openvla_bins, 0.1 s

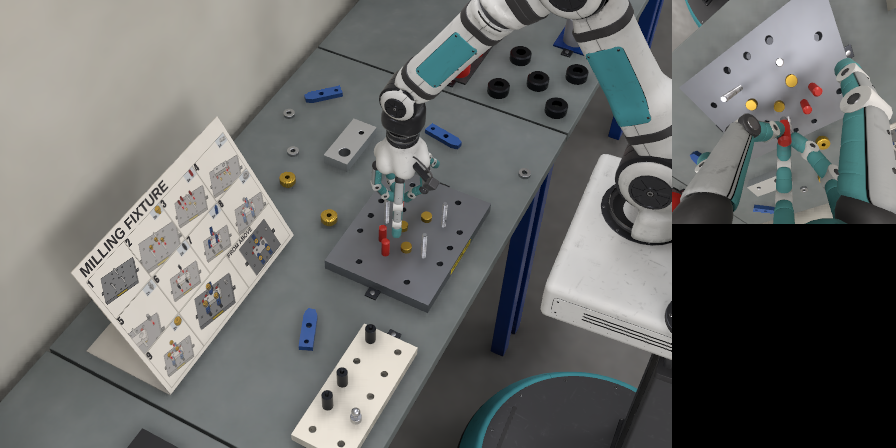R 123 -57 1842, 2 65 76, -91 -30 29, 10, tips 0 -12 144, 89 -29 145, 8 11 145, -8 11 144, -100 -33 140. Base. Camera 1497, -2 -65 -76

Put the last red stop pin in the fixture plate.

131 125 143 128 128 128 0 128 128 128 128 128 128 128 128 128 128 128 128 128 128 128 128 128 128
